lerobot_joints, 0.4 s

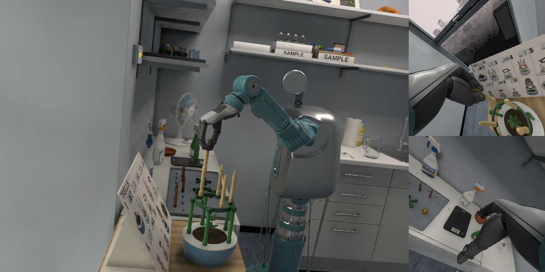R joints 86 66 -36 132 81 -107 55, 411 -290 347, 0 0 -100, 100 0 0, 96, tips 15 -12 123, 21 106 124, 4 106 125. L joints 103 74 -50 56 55 -90 12, 465 704 369, 2 -1 -100, -76 -65 -1, 3, tips 15 -37 125, 22 -57 125, 4 -53 123. Torso joints 283. Base. Camera 420 1710 607, 6 -98 -20, -99 -8 12
{"right_j1.pos": 86.1, "right_j2.pos": 66.0, "right_j3.pos": -36.1, "right_j4.pos": 131.6, "right_j5.pos": 80.9, "right_j6.pos": -107.0, "right_j7.pos": 55.2, "right_grip.pos": 100, "right_thumb_x.pos": 15.0, "right_thumb_y.pos": -12.0, "right_thumb_z.pos": 123.1, "right_index_x.pos": 21.2, "right_index_y.pos": 105.6, "right_index_z.pos": 124.3, "right_middle_x.pos": 4.0, "right_middle_y.pos": 106.3, "right_middle_z.pos": 125.3, "left_j1.pos": 102.8, "left_j2.pos": 73.8, "left_j3.pos": -49.5, "left_j4.pos": 56.1, "left_j5.pos": 55.0, "left_j6.pos": -89.7, "left_j7.pos": 11.9, "left_grip.pos": 3, "left_thumb_x.pos": 15.2, "left_thumb_y.pos": -37.3, "left_thumb_z.pos": 125.0, "left_index_x.pos": 21.7, "left_index_y.pos": -56.6, "left_index_z.pos": 124.8, "left_middle_x.pos": 4.2, "left_middle_y.pos": -53.4, "left_middle_z.pos": 123.1, "t1.pos": 282.7, "forward.pos": 0.0, "left.pos": 0.0, "turn_left.pos": 0.0}

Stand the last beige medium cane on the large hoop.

{"right_j1.pos": 86.1, "right_j2.pos": 66.0, "right_j3.pos": -36.1, "right_j4.pos": 131.5, "right_j5.pos": 80.8, "right_j6.pos": -107.0, "right_j7.pos": 55.2, "right_grip.pos": 100, "right_thumb_x.pos": 15.0, "right_thumb_y.pos": -12.0, "right_thumb_z.pos": 123.1, "right_index_x.pos": 21.2, "right_index_y.pos": 105.6, "right_index_z.pos": 124.3, "right_middle_x.pos": 4.0, "right_middle_y.pos": 106.3, "right_middle_z.pos": 125.3, "left_j1.pos": 88.8, "left_j2.pos": 79.8, "left_j3.pos": -50.4, "left_j4.pos": 59.0, "left_j5.pos": 62.7, "left_j6.pos": -78.0, "left_j7.pos": 15.5, "left_grip.pos": 0, "left_thumb_x.pos": 14.5, "left_thumb_y.pos": -46.9, "left_thumb_z.pos": 122.1, "left_index_x.pos": 20.7, "left_index_y.pos": -52.4, "left_index_z.pos": 123.5, "left_middle_x.pos": 4.0, "left_middle_y.pos": -48.5, "left_middle_z.pos": 120.5, "t1.pos": 282.7, "forward.pos": 0.0, "left.pos": -0.1, "turn_left.pos": 0.0}
